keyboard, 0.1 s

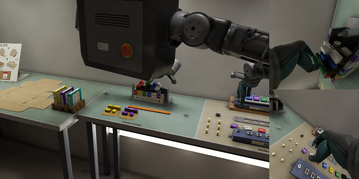R 495 477 1016, 0 100 0, 28 0 96, 36, tips 15 21 124, 24 72 125, 6 73 125, -10 40 66. L 103 507 1424, -78 54 31, -37 -1 -93, 15, tips 16 -25 124, 15 -65 125, 7 -45 63, -10 -43 56. Base. Camera 650, 0 38 93, 100 0 0

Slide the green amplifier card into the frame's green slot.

L> f8 x15
